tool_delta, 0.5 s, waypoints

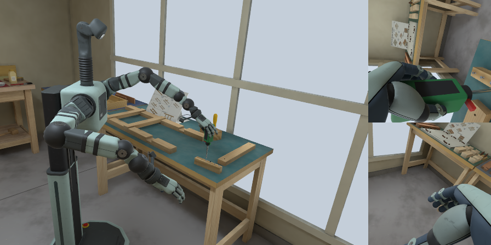R -7 596 854, 18 89 43, 92 0 -38, 77, tips 13 -5 105, 18 84 105, 3 84 106, -11 85 102. L 172 544 1385, 40 88 26, -63 6 77, 36, tips 10 -21 105, 22 -68 106, 5 -70 107, -12 -93 101. Base. Camera 766, 2 33 94, 100 -7 0

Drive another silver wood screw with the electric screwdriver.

R500500500500500500501t500500500m500501500r500500500 L503500506501498500485t504463484i498518497m499514497r500501500 B500500500
